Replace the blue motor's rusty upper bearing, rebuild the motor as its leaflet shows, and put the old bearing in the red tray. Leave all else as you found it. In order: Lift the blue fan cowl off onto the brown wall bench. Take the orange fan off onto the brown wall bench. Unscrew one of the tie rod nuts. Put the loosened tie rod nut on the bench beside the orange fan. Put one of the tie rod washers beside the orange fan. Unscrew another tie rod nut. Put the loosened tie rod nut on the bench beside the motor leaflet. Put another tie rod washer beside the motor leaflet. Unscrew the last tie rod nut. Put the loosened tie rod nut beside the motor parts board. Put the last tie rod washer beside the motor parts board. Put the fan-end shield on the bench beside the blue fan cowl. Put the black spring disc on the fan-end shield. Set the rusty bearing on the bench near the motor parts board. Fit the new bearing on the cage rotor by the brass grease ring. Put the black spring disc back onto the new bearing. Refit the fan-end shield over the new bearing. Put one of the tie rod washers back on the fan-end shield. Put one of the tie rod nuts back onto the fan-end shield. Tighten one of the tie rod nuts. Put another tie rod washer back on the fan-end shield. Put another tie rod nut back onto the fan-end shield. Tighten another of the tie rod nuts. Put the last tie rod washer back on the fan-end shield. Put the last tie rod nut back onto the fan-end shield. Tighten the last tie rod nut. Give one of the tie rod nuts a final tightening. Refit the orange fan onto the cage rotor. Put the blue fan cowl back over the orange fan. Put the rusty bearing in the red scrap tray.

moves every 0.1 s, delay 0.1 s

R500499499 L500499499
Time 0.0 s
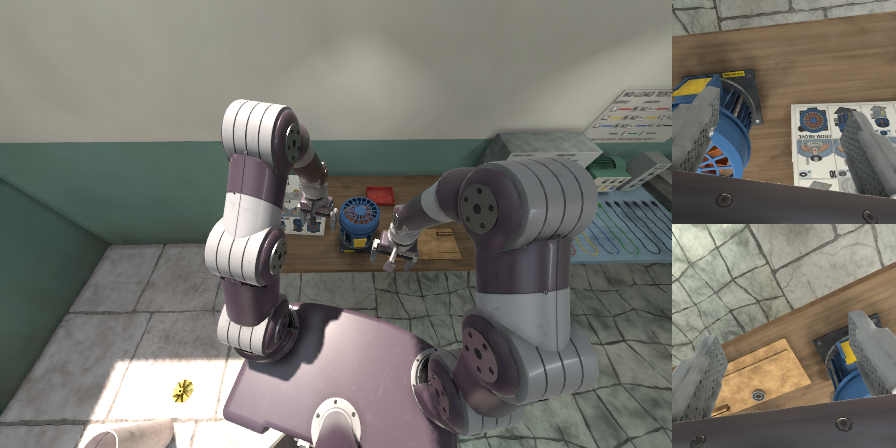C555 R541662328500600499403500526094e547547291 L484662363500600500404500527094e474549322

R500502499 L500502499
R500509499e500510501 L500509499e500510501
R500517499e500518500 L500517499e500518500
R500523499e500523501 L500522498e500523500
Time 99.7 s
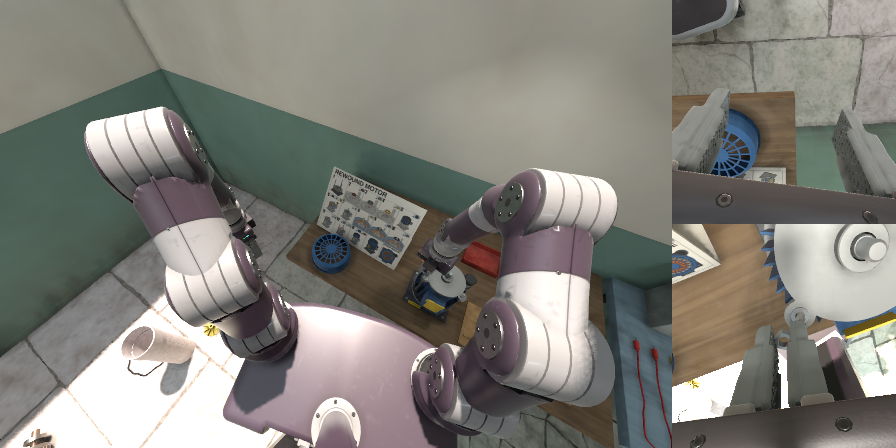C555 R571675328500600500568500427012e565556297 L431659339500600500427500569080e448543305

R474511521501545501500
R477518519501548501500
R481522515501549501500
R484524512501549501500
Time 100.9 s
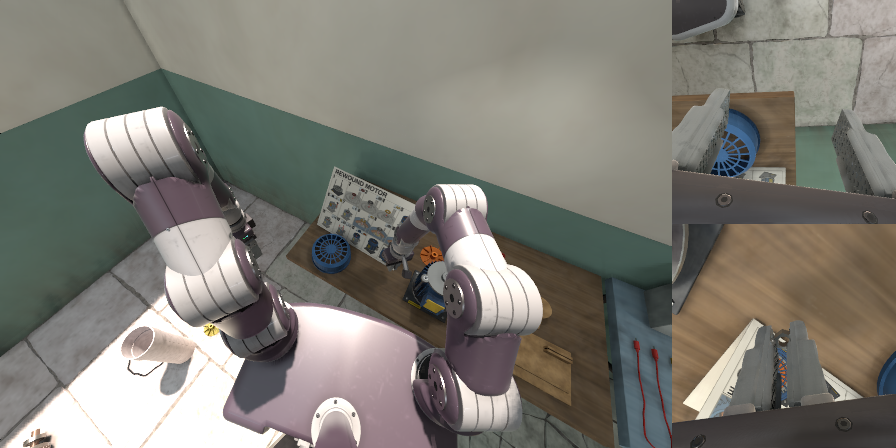C555 R553706343500600499402500481012e554582318 L431659339500600500427500569080e448543305

R498536501501546500500
R499536500501541500500
R500532499501532501500
R500525499501519501500
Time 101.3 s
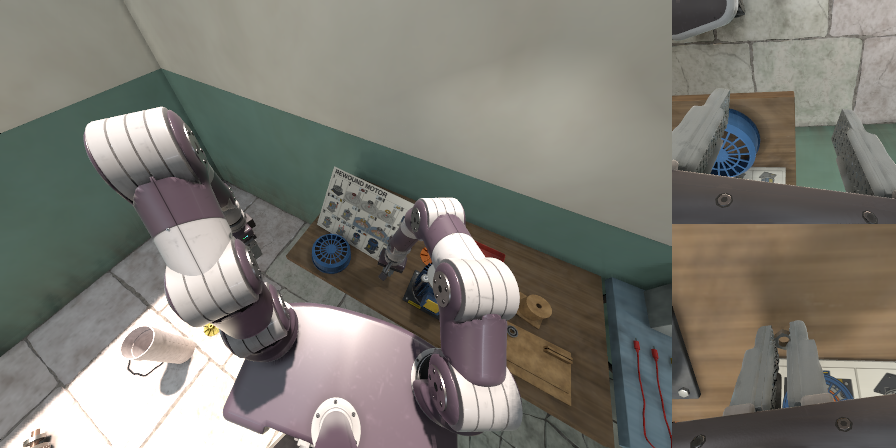C555 R552722344501600499410501543012e552597322 L431659339501600500427500569080e448543305

R501518499501507500500
R501512499
R501508499
hold
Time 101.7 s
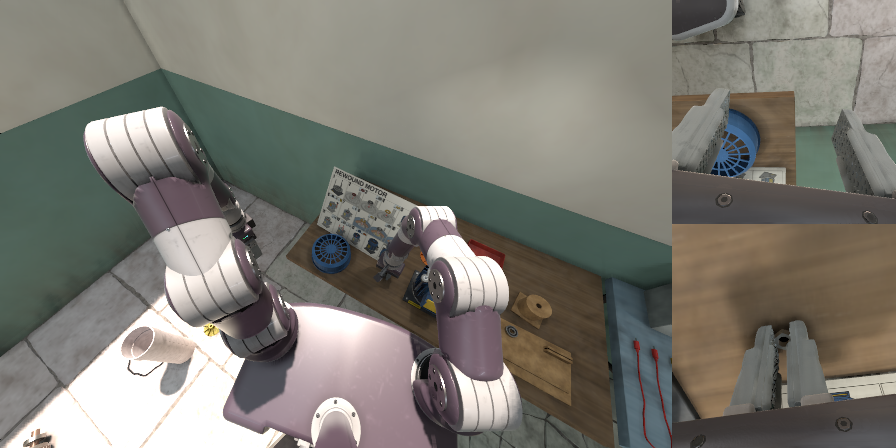C555 R552729344500600499415500553012e552605324 L431659339501600500427500569080e448543305

hold
hold
R501500500
hold
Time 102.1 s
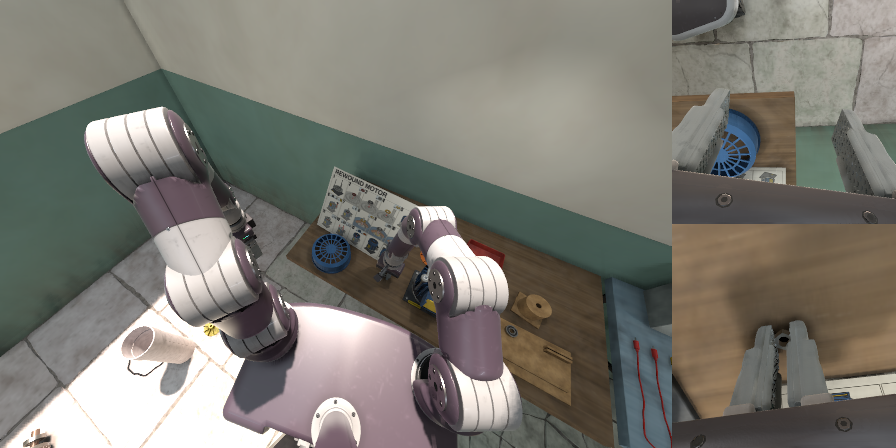C555 R552729344500600500415500553012e553605324 L431659339501600500427500569080e448543305

hold
hold
R501499499
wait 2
R500499499
R500499499500500500514
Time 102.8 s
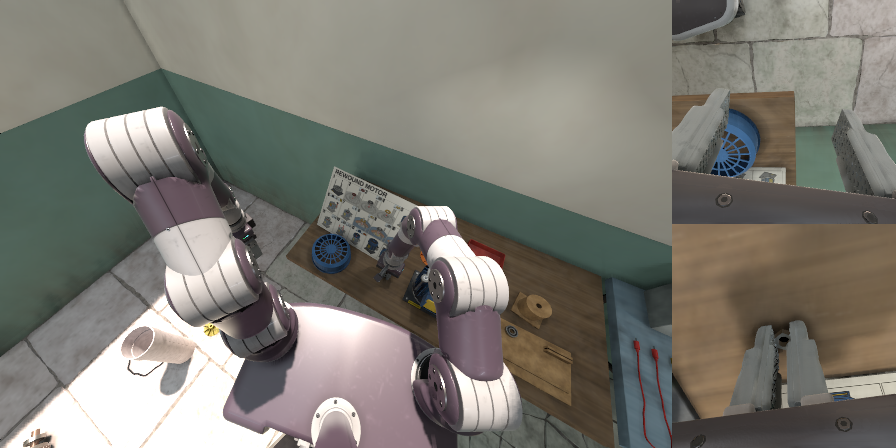C555 R552729344500600500415500553012e553605324 L431659339501600500427500569080e448543305

hold
hold
R501493499500499500500
R501484498501497500493
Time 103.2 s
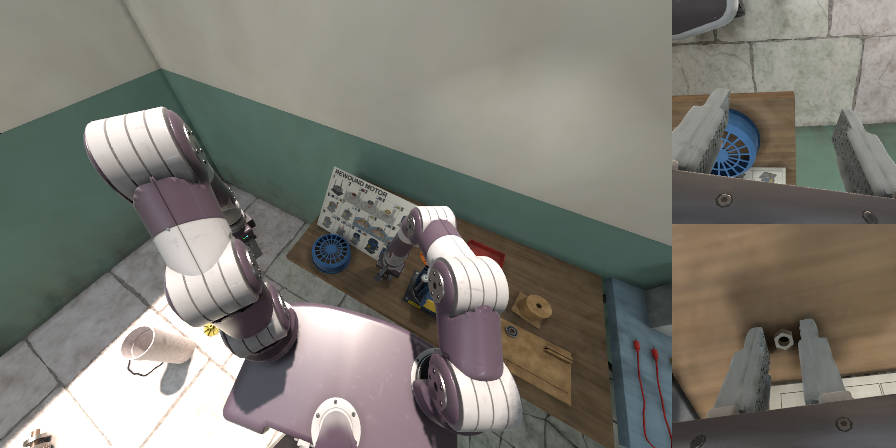C555 R552729344500600500415500553026e552605324 L431659339501600500427500569080e448543305

R501470498501491500500
R502456497500484500500
R505446495499477500500
R508440493499471500500
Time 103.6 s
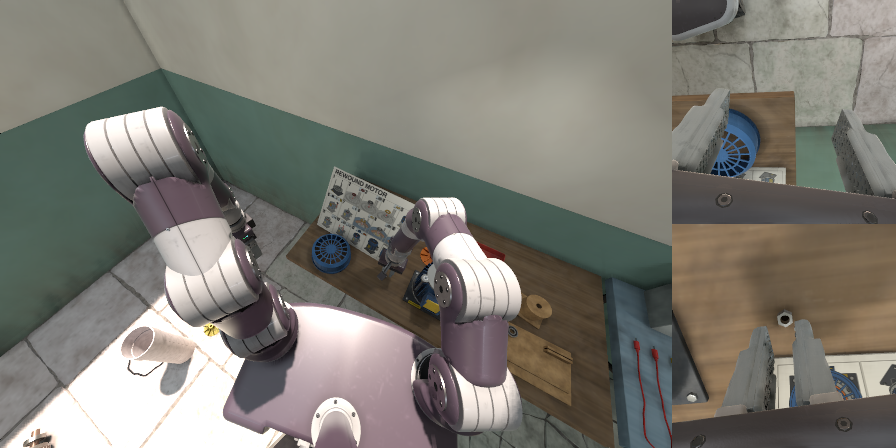C555 R552717343500600501409500541019e553594321 L431659339501600500427500569080e448543305

R512440489499467500500
R518441484499464500500
R525447478499465499500
R532455472499467499500
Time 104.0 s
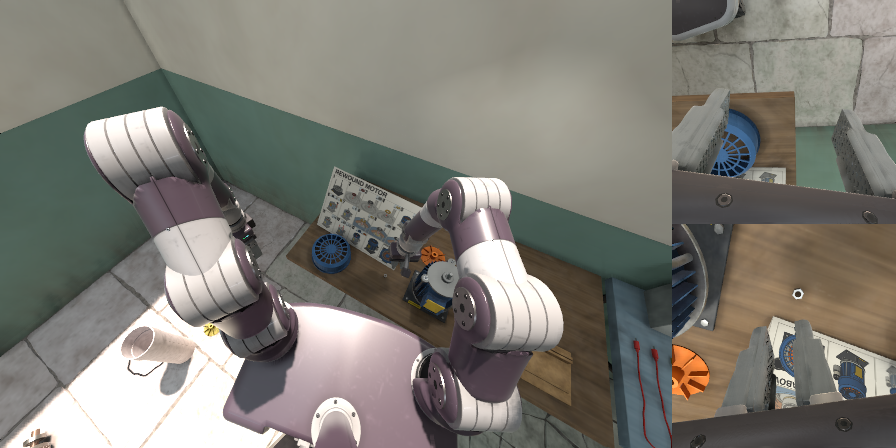C555 R557692340500600501400500495019e557571311 L431659339501600500427500569080e448543305

R536469470499472500500
R535484471498478500500
R527497477498485499500
R517505485499491499500
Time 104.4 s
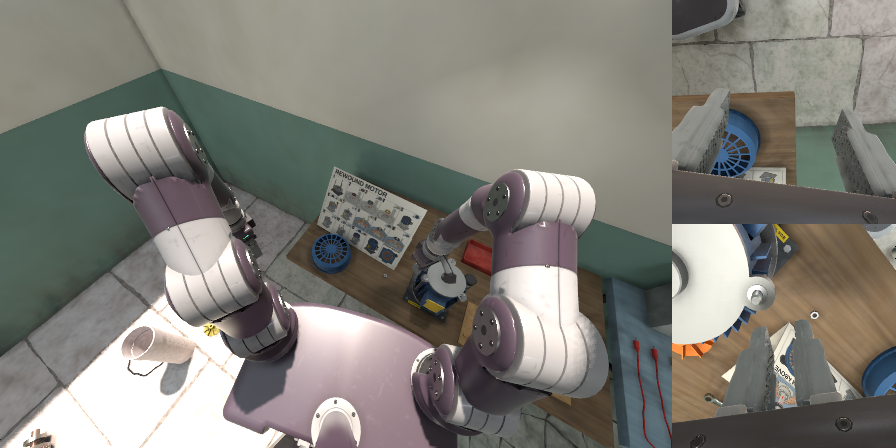C555 R571678329499600501410500456019e565558299 L431659339501600500427500569080e448543305

R509510492
R503513496
R501512498
R500509499
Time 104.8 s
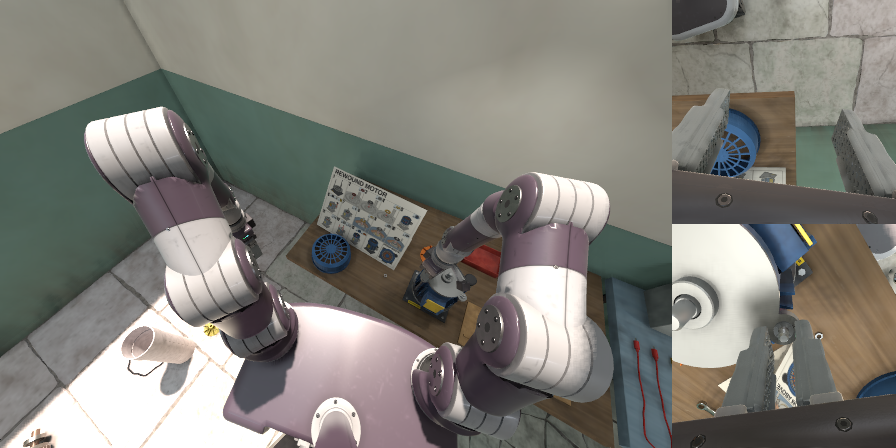C555 R575682325500600500414500449019e568560299 L431659339501600500427500569080e448543305

R500505498
R500502498
hold
hold
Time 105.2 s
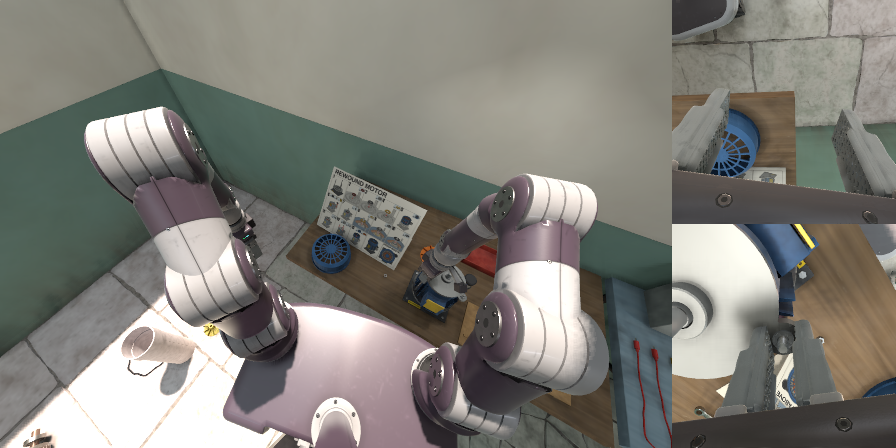C555 R575685325500600500414500449018e569562301 L431659339500600500427500569080e448543305

R501500499500499500494
hold
R500500499500500500500
hold
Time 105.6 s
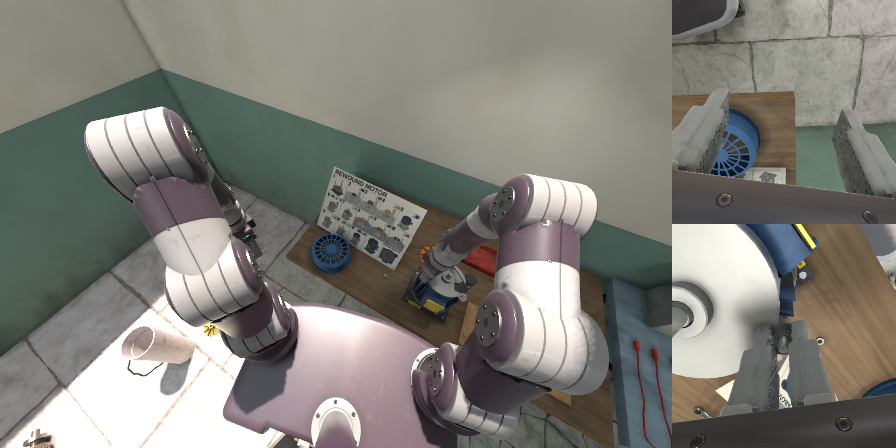C555 R575685325500600500415500448014e569562301 L431659339501600500427500569080e448543305

hold
hold
R500496499500500500493
R500491499
R500488499
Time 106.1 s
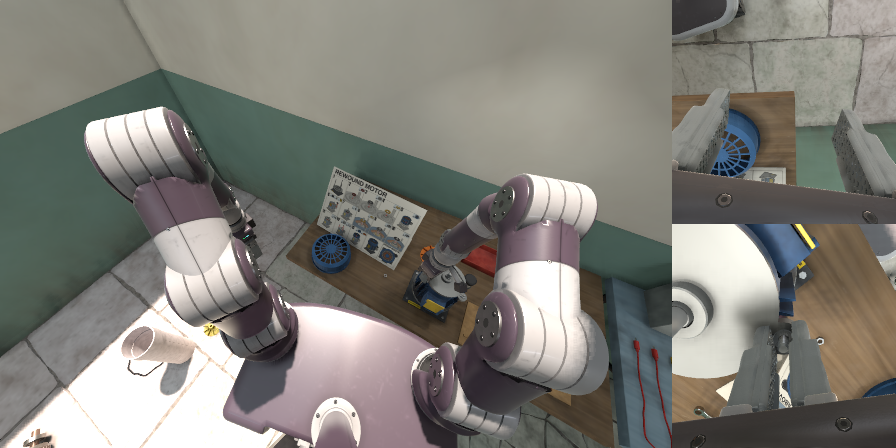C555 R575684325500600500415500448014e569562301 L431659339500600500427500569080e448543305

R500488499
R499487500500501500500
R495488503500503500500
R486495511500508500500
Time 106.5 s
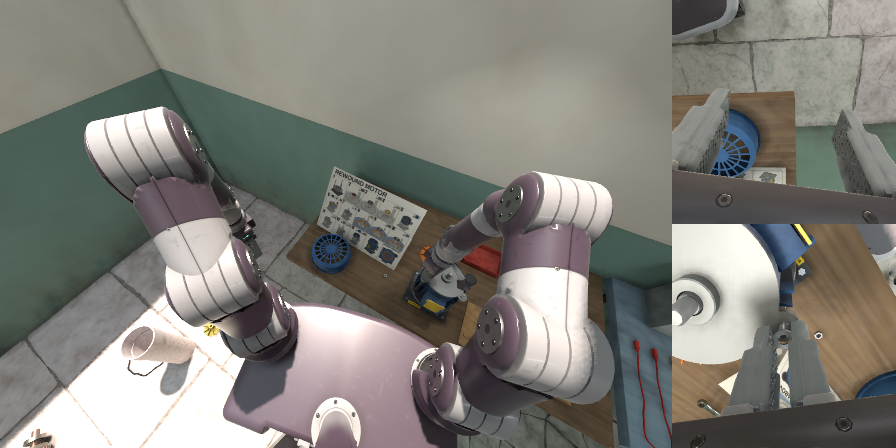C555 R575679325500600500414500449013e567558298 L431659339500600500427500569080e448543305

R476506519500514500500
R469521526501523500500
R465534529501531501500
R467545527501536501500
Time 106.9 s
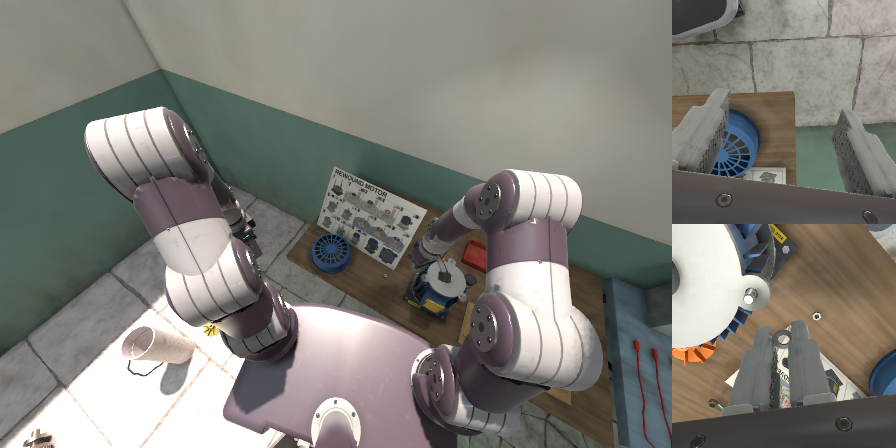C555 R566682332501600499405501468013e562562304 L431659339500600500427500569080e448543305

R472553522502539501500
R479558516502538501500
R485560511502536501500
R492555505502529501500
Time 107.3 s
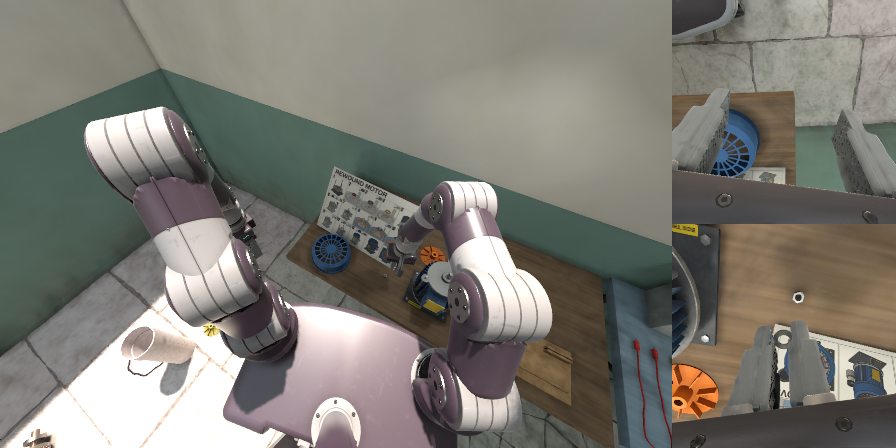C555 R554703342501600499402501522013e554581317 L431659339500600500427500569080e448543305

R496546501502521501500
R499534500501512500500
R500524499501505500500
R500515499
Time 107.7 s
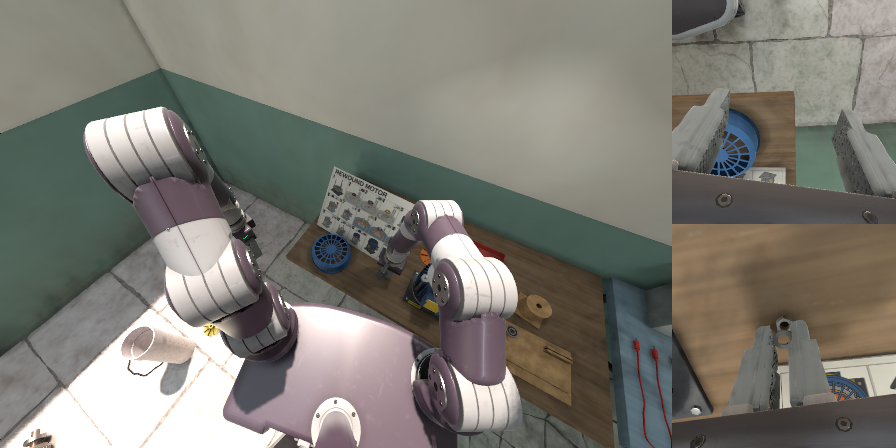C555 R552724344500600499415501552013e552600323 L431659339500600500427500569080e448543305

R501509499
R501504499
hold
hold
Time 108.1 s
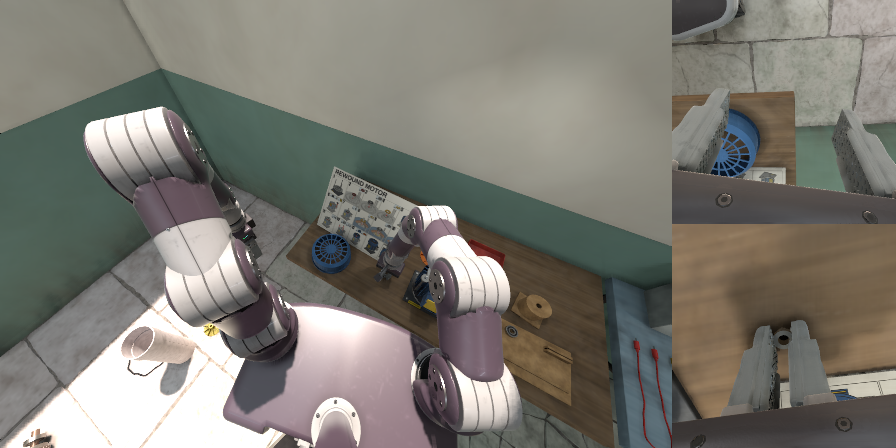C555 R552728344500600500415500553013e552604323 L431659339501600500427500569080e448543305

R500500499500500500514
R500500499500500500506
hold
hold
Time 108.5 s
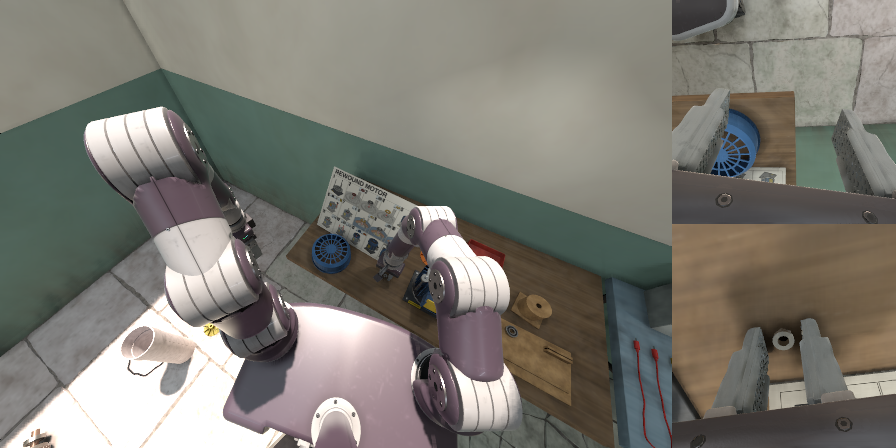C555 R551728344500600500415500553019e552605323 L431659339501600500427500569080e448543305

R501492498500502500500
R501480498500506500500
R503465498500513500506
R505452496500524500500
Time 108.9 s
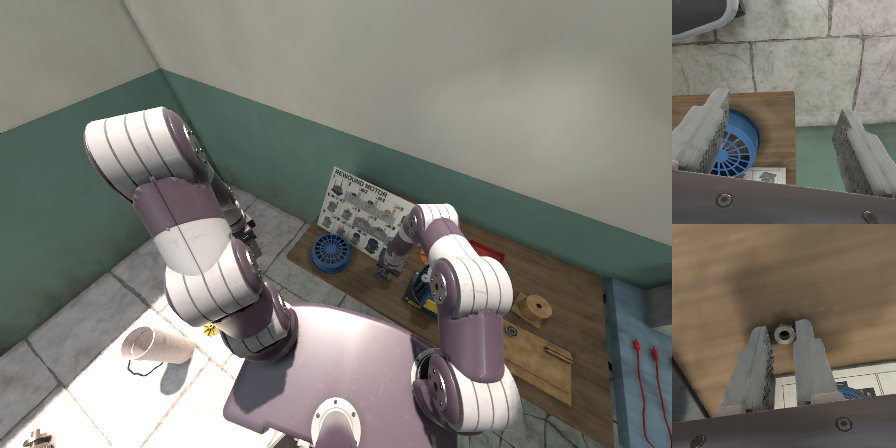C555 R552725344500600500417500556019e552601323 L431659339501600500427500569080e448543305

R510444493500535500500
R515439489500543501500
R521440484499548501500
R527444481499551500500
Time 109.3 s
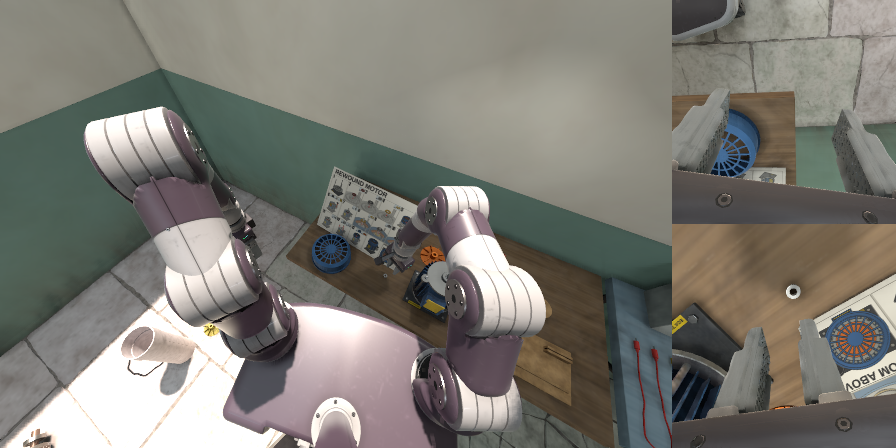C555 R556702341500600501452499588025e556580316 L431659339501600500427500569080e448543305

R533450477499552500500
R537456474499552500500
R541462471499552500500
R545467467499553500500
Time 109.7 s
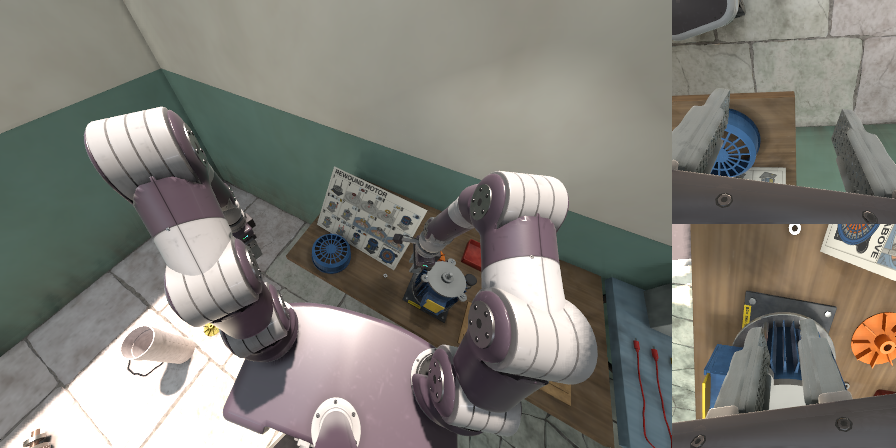C555 R568681333500600501525499597025e563561302 L431659339501600500427500569080e448543305

R549475464499552500500
R552485462499549500500
R549496464499543500500
R542508469499534499500
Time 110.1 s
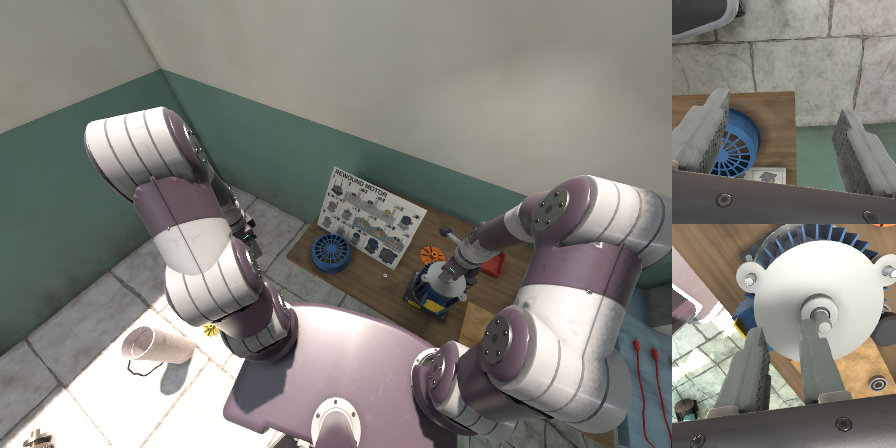C555 R588670319499600501584500554025e574552288 L431659339501600500427500569080e448543305

R530517478498525499500
R516523487499517499500
R507519494499509499500
R503509498500504499500
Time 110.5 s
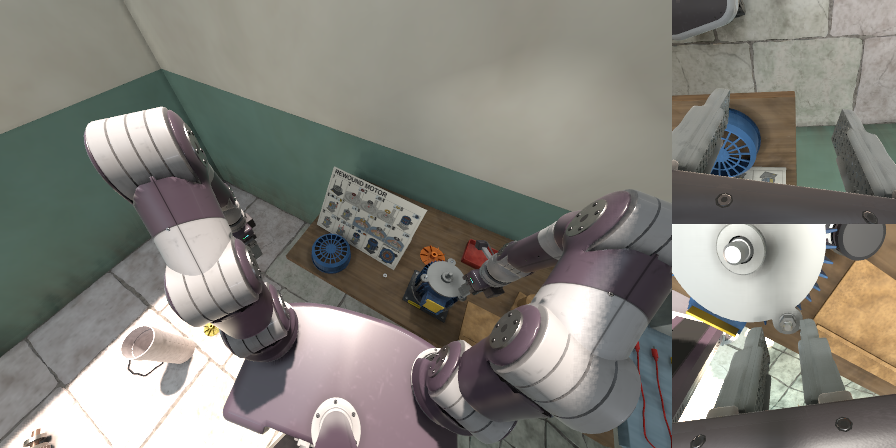C555 R601676310499600500599501517025e583556287 L431659339501600500427500569080e448543305

R500502499500501499500
hold
R500499498
R500501499500493500500
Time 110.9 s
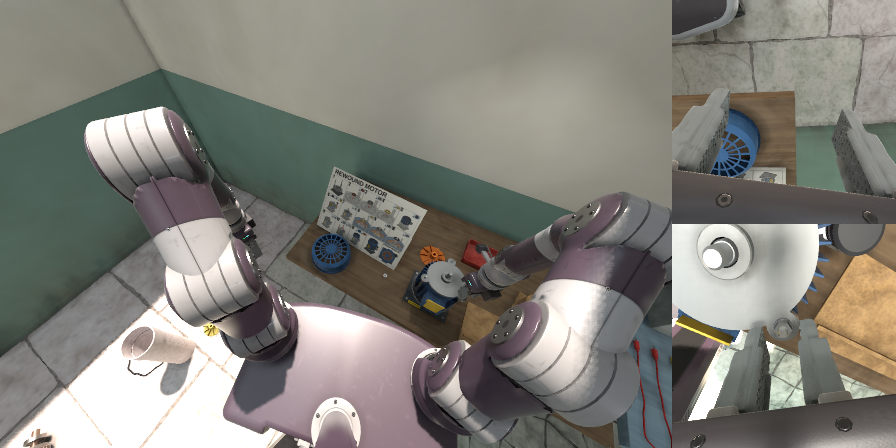C555 R602679309500600500599500514025e584558288 L431659339500600500427500569080e448543305

R500504499500481500500
R499506499500475499500
R499506499500477499500
R499506499500484500500
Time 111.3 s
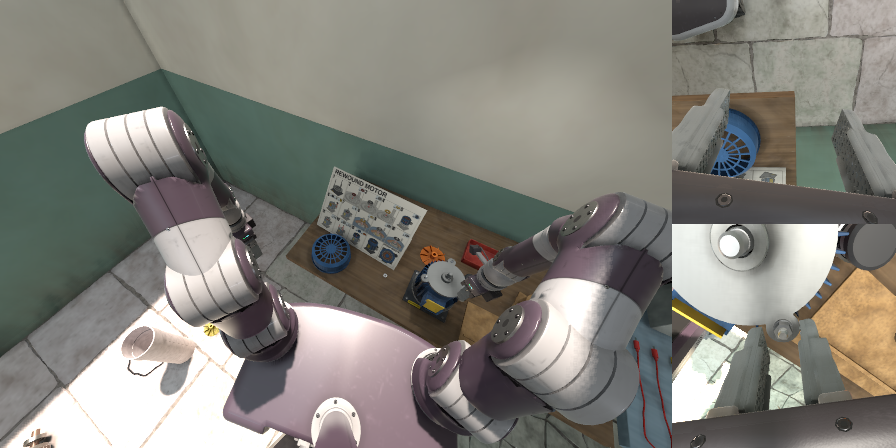C555 R602681309500600500593500536025e585559289 L431659339500600500427500569080e448543305

R500507500
R500506499500498500500
hold
R500500499500500500474
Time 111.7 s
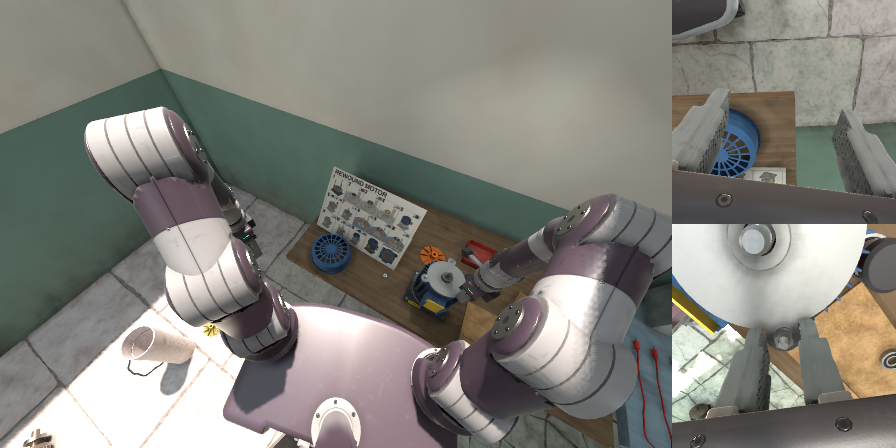C555 R601684309500600500587500549025e586561290 L431659339500600500427500569080e448543305

hold
hold
hold
hold
hold
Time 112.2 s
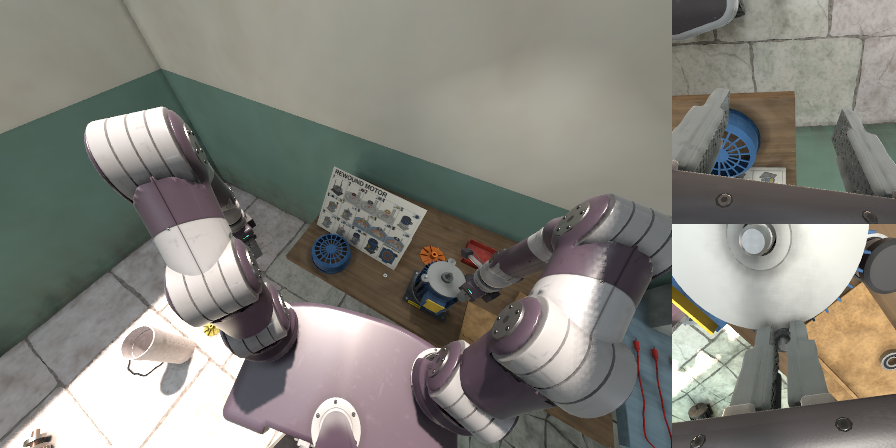C555 R602684309500600500587500549012e586561290 L431659339500600500427500569080e448543305

R500499499500476500500
R500499499500452500500
R500499499500443500500
R500499499500442500500
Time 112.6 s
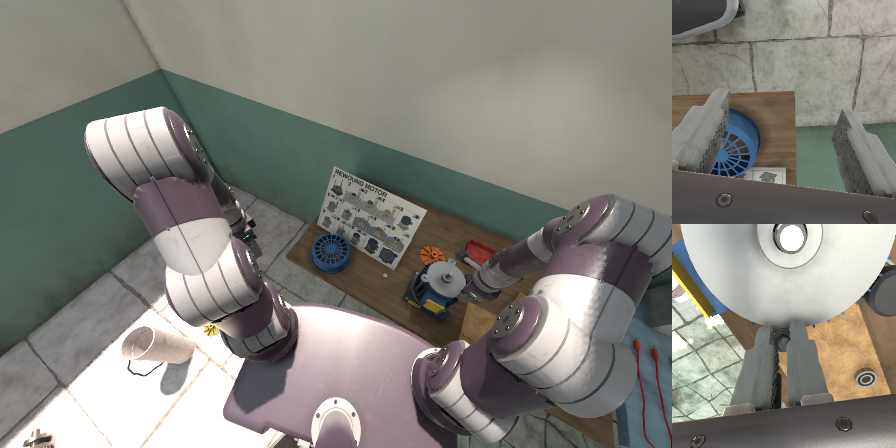C555 R602684309500600500565500576012e586561290 L431659339500600500427500569080e448543305

R500499499500442500500
R500499499500441500500
R500499499500442500500
R500499499500442500500
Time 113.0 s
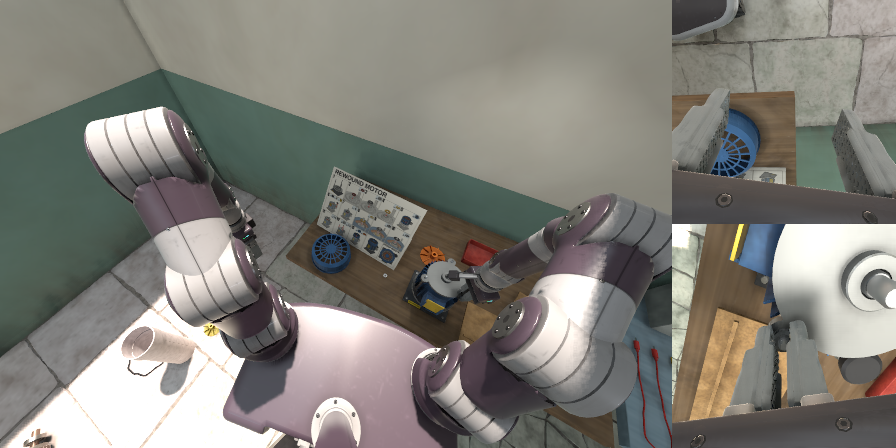C555 R601684309500600500485500599012e586561290 L431659339500600500427500569080e448543305

R500499499500442500500
R500499499500442499500
R500499499500441499500
R500499499500441499500
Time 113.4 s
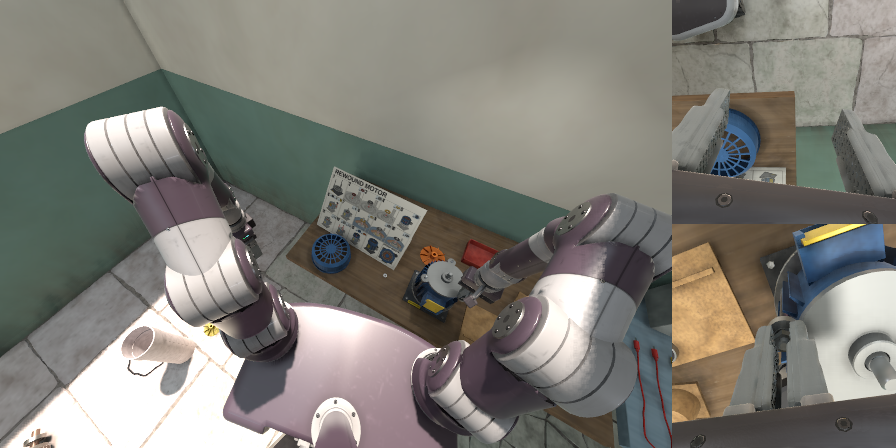C555 R601684309500600500415500553012e586561290 L431659339500600500427500569080e448543305

R500499499499442499500
R500499499499442499500
R500499499500442500500
R500499499500442500500
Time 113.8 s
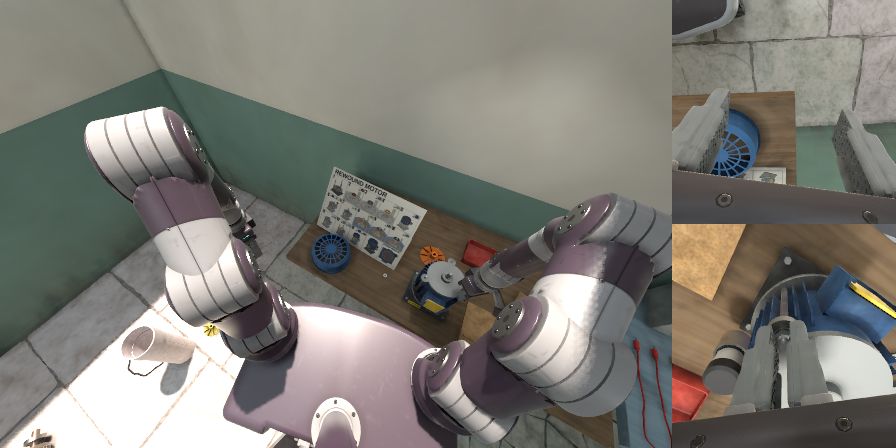C555 R601684309500600500405500469012e586561290 L431659339500600500427500569080e448543305

R500499499500442499500
R500499499500442499500
R500499499500441499500
R500499499500442500500
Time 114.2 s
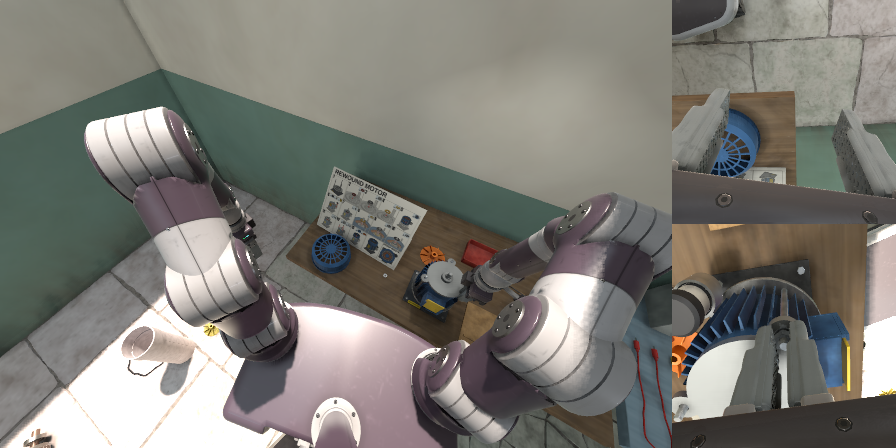C555 R601684309500600500462500408012e586561291 L431659339500600500427500569080e448543305

R500499499500442500500
R500499499500446500500
R500499499500466500500
R500499499500487500500
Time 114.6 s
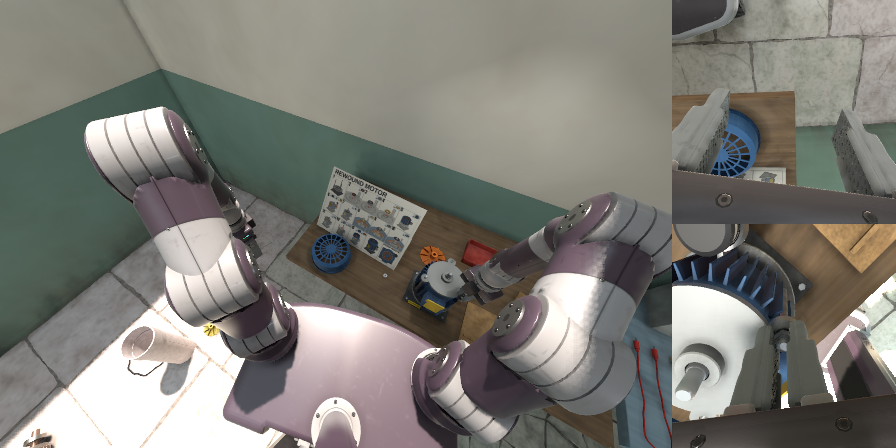C555 R602684309500600500544500410012e586561291 L431659339500600500427500569080e448543305

hold
hold
R500499499500500499514
R500499499500500499509
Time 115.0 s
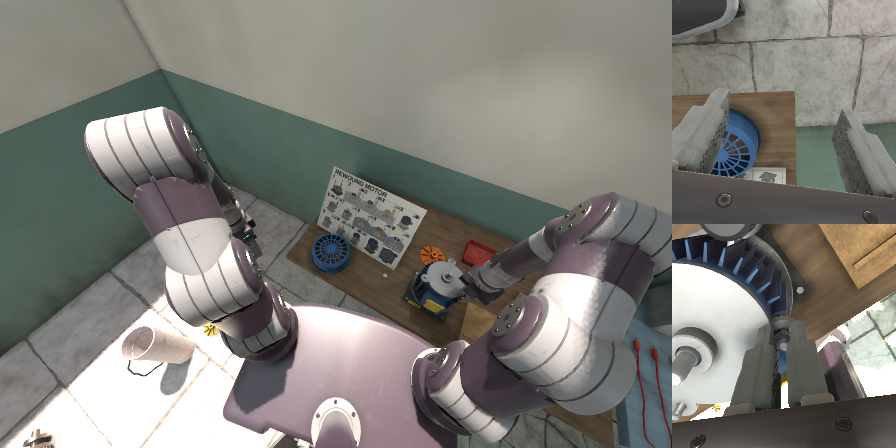C555 R602684309500600500554500416012e586561291 L431659339500600500427500569080e448543305

hold
hold
R499499499500504500500
R499499499501525500500
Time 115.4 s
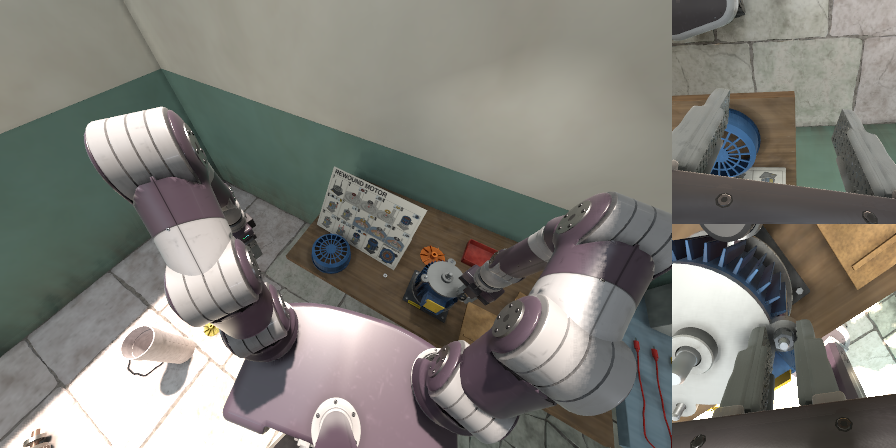C555 R602683309501600500554499416021e586561291 L431659339500600500427500569080e448543305

R500500499501546501500
R500500499500557501500
R500499499500558500500
R500499499500558500500
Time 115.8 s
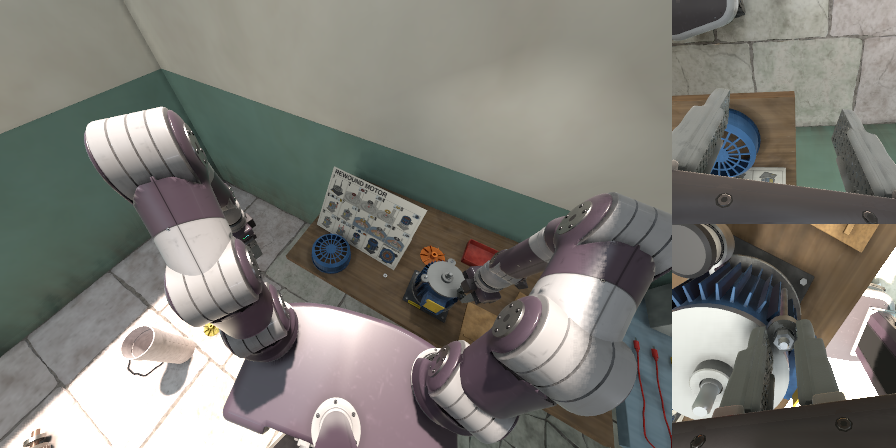C555 R601684309500600500500500400021e586561291 L431659339500600500427500569080e448543305

R500499499500559500500
R500499499500559500500
R500499499500559500500
R500500499501558500500
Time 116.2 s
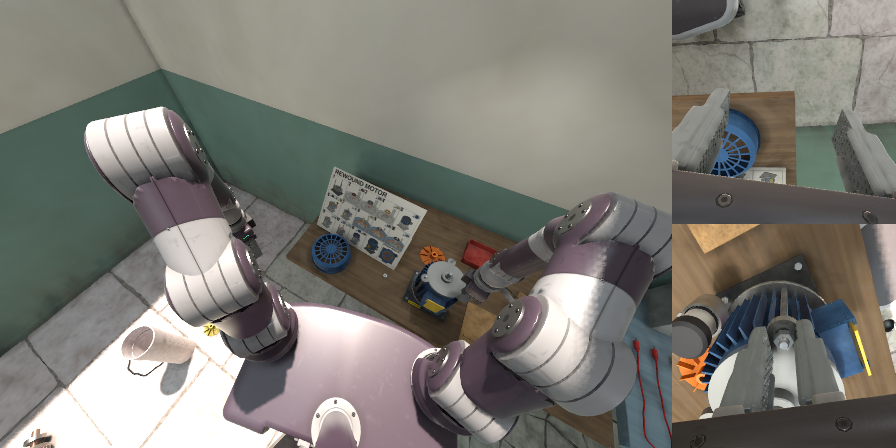C555 R602683309500600500423500436021e586561291 L431659339500600500427500569080e448543305

R500500499501559500500
R500499499500558500500
R500499499500559501500
R499499500501559500500
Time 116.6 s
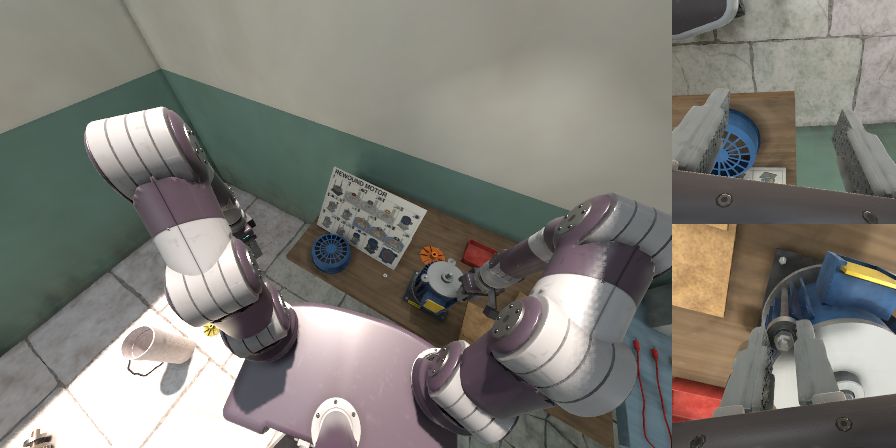C555 R602683309500600500402501517021e586561290 L431659339500600500427500569080e448543305

R499499499501559500500
R500499499500559500500
R500500499500559501500
R500500499501558500500
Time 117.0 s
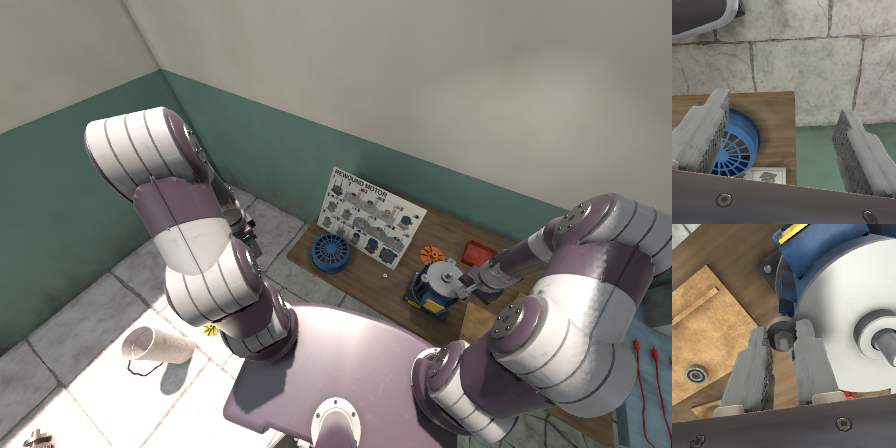C555 R601683309500600500450500587021e586561290 L431659339500600500427500569080e448543305

R500499499501558500500
R500499499501558500500
R500499499500559500500
R500499499500559500500
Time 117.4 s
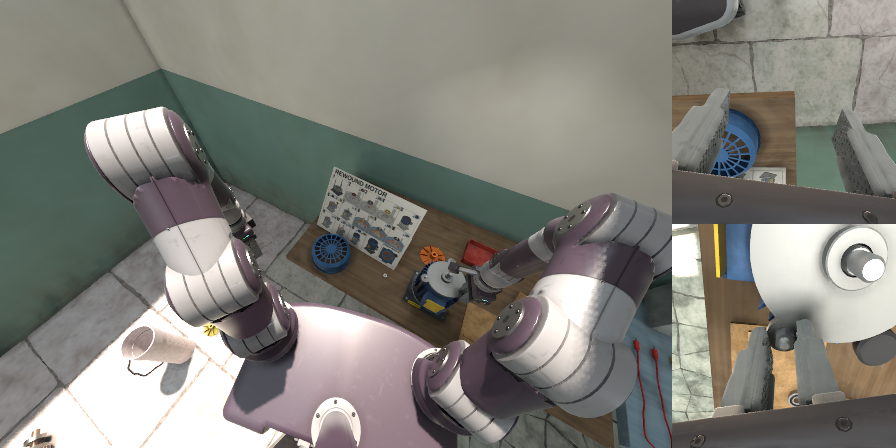C555 R601683309500600500534500594021e586561290 L431659339500600500427500569080e448543305

R500499500501559500500
R500500499501559500500
R500500499500554500500
R500499499500534500500
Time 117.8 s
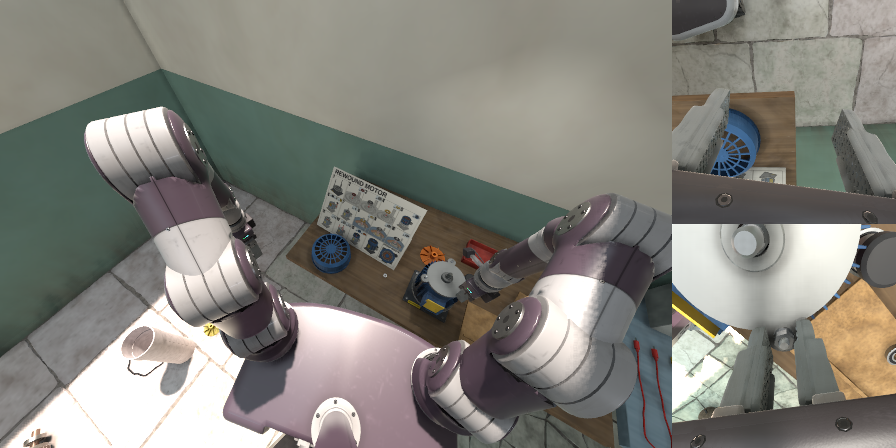C555 R602683309500600500594500534021e586561290 L431659339500600500427500569080e448543305

R499499499500513500500
hold
hold
R500499499501499500479
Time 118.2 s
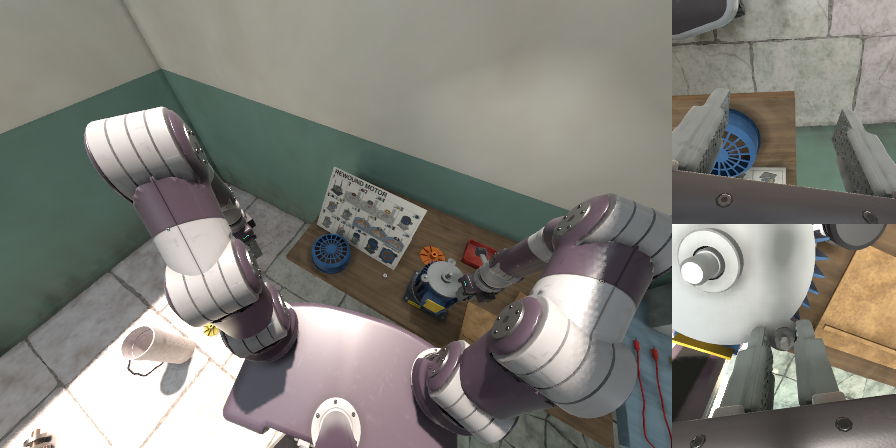C555 R601683309500600500600500504021e586561290 L431659339500600500427500569080e448543305

hold
R500499499500500500500
hold
R500499499500496500500
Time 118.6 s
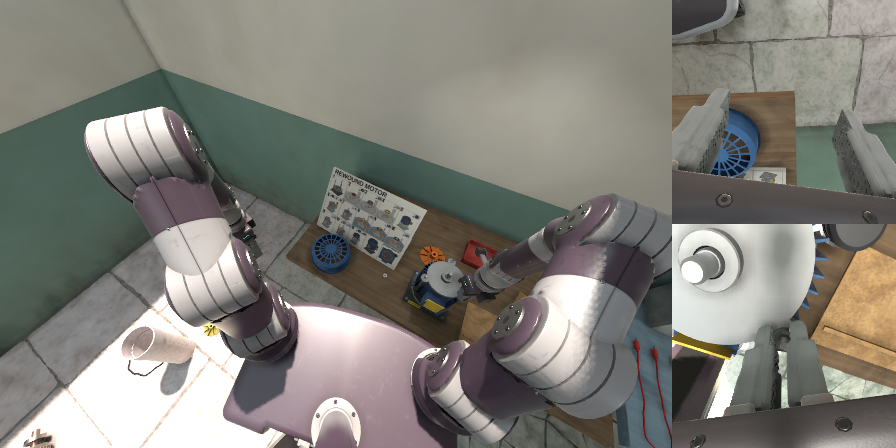C555 R601683309500600500600500504012e586561290 L431659339500600500427500569080e448543305

R500499499500476500500
R500499499500454500500
R500499499500443500500
R500499499500441499500
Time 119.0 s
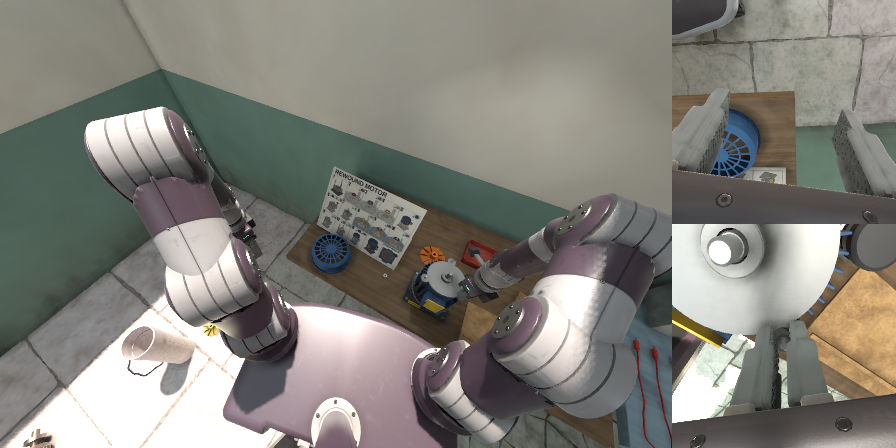C555 R602683309500600500593500538012e586561290 L431659339500600500427500569080e448543305

R500499499500442499500
R500499499500442499500
R500499499500442500500
R500499499500441500500
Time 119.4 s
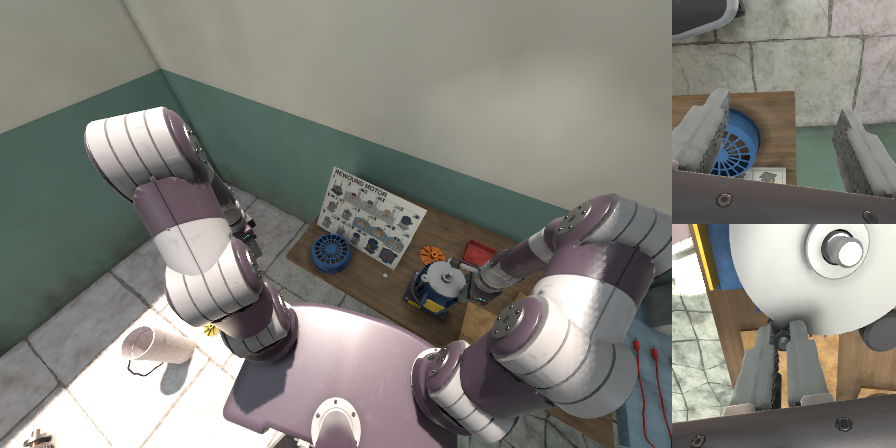C555 R602683309500600500531500595012e586561290 L431659339500600500427500569080e448543305

R500499499500441499500
R500499499500441499500
R500499499500441499500
R500499499499441500500
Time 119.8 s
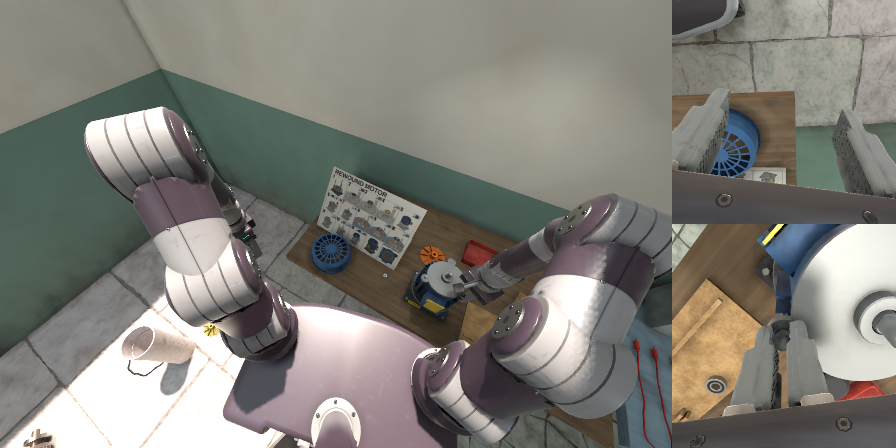C555 R602683309500600500447500585012e586561290 L431659339500600500427500569080e448543305

R500499499499442499500
R500499499500442499500
R500499499500441500500
R500499499500441500500
